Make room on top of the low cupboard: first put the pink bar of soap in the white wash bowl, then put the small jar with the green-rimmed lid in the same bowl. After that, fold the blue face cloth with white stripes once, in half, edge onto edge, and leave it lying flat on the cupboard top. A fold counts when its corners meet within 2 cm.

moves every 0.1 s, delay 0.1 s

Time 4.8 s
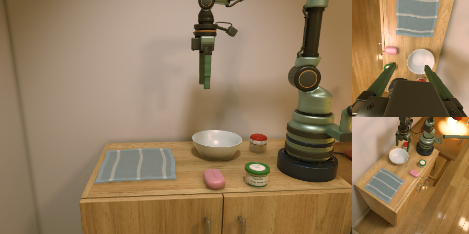C516 R521536464499600500494500600080

hold
R500505497500495500500
R501512492500488500500
R502519486500480500500
R503525481500474500500
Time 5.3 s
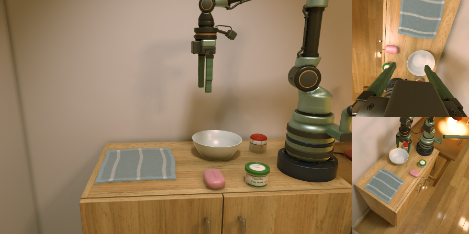C516 R521541461499600500478500598080

R503529479500470500500
R503530479500469500500
R503530479500469500500
R503530479500469500500
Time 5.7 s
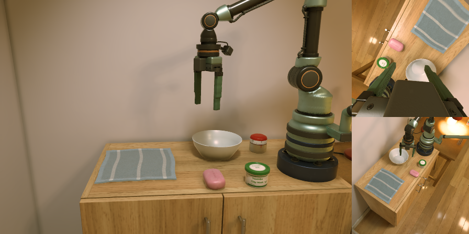C516 R522553452499600500438500579080

R503530479500469500500
R503530479500468500500
R503531478500469500500
R503533479500469500500
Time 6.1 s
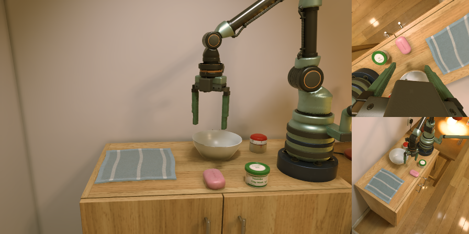C516 R523566443500600500410500544080

R504537479500469500500
R504540479500469500500
R504538482500473500500
R503532486500478500500
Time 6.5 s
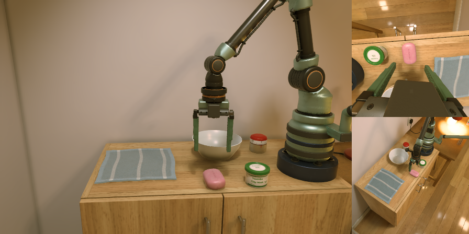C516 R525583434500600500400500501080

R502521491500486501500
R501509496
hold
hold
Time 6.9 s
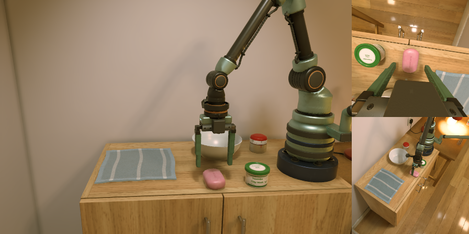C516 R525588432500600500401500489080

hold
R500501500
R500508499
R500515498500501500500
R501519499
R501521499
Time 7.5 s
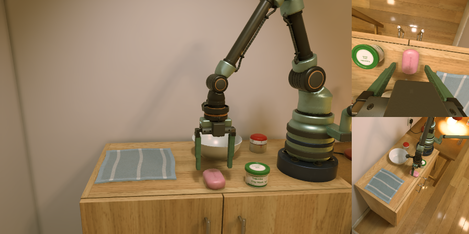C516 R525592431500600500401500490080

R501520500
R500516500
R499509500
hold
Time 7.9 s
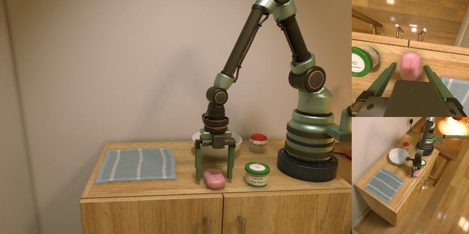C516 R526599431500600500401500490080

hold
hold
R501500500500500500495
hold
R500500500
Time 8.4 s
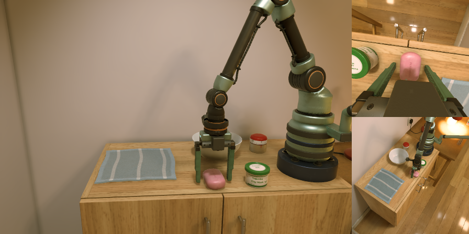C516 R525600431500600500401500490080

R500500500500500500495
hold
R500500500500500499495
hold
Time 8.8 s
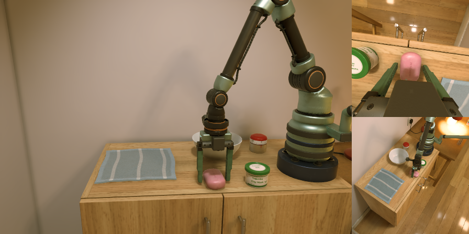C516 R526600431500600500401500490065

R500500500500500500495
hold
R500500500500500500495
hold
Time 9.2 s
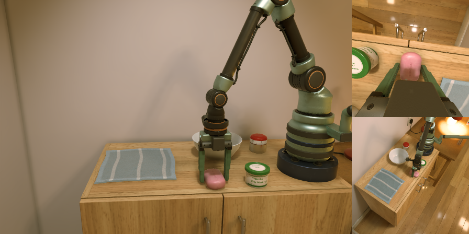C516 R526600431500600500401500490056

R500500500500500500495
hold
R500500500500500500495
R501494504500502500500
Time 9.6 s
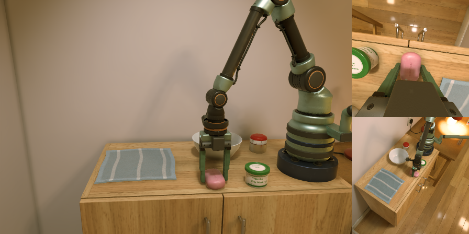C516 R526600431500600500401500490055

R503483512500504499500
R505471521501506498500
R507462529501508497500
R509460536501511496500
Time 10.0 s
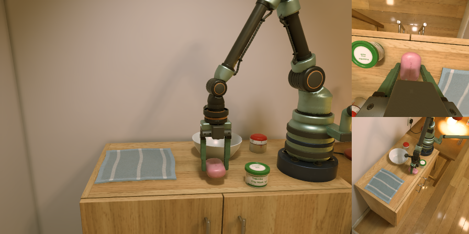C516 R527589439502600500400502498055

R510465543501512495500
R511476547500513494500
R512486551499515493500
R513496552499516493500
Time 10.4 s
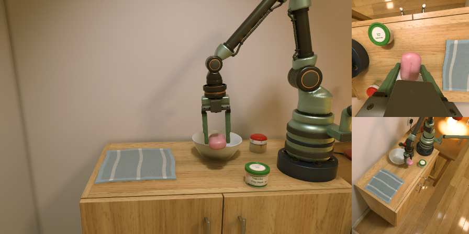C516 R532578460510599499402510517055

R513502551498517494500
R513506545498515495500
R511507534498512496500
R506505520499507497500
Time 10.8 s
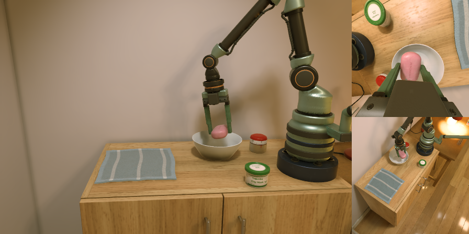C516 R538580480517598493409518537055

R502503508500503499500
R500501501500501500500
hold
hold
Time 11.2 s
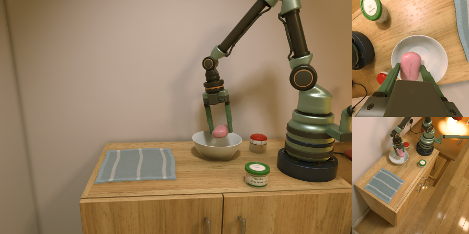C516 R539581481517598492410519540055

R500509500
R501518501
R501524500
R501525500
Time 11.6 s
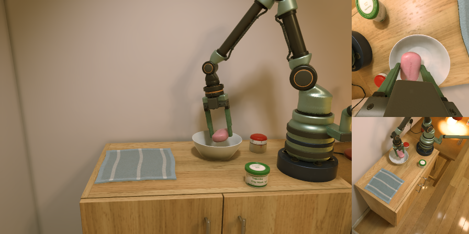C516 R539587482518598492410519540055

R501523500
R500521500
R500519500
R500515500
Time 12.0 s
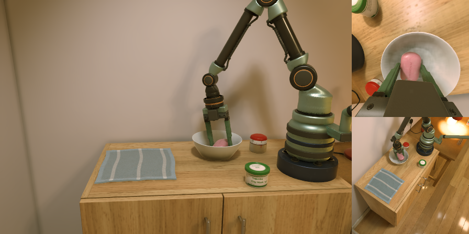C516 R539596482518598492410519540055

R500508500
hold
hold
hold
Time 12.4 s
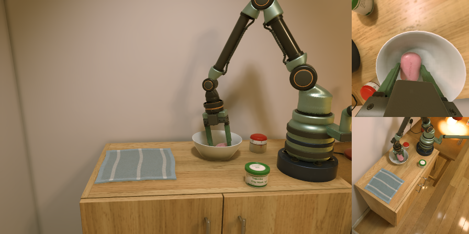C516 R539599481517598492410519540054

R500500500500500500510
R500500500500500500509
hold
hold
R499494500
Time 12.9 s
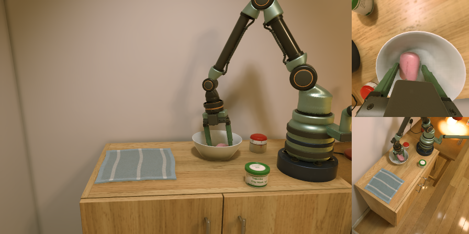C516 R539599481517598492410519540063

R497482501500501500500
R498471495501503499500
R502464484502507499500
R508465472504511498500
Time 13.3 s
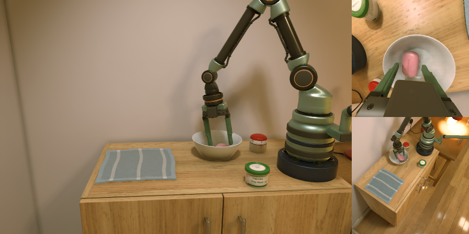C516 R539590480518598493412519542063

R512470463505515498500
R515478458506517498500
R516487456507518498500
R517493455508519498500
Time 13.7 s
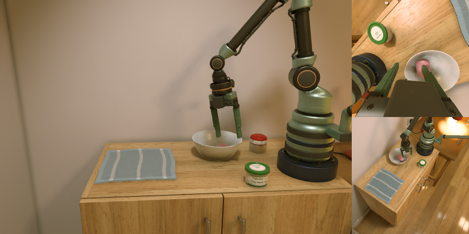C516 R544578460518598498425515565063

R517498455508520499500
R517502455509520500500
R516505457509519501500
R514506462508517501500
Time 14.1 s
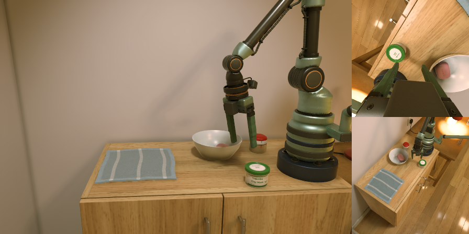C516 R551578439519598505446506584063

R511507472506514502500
R506505484503509502500
R501503495501504501500
hold
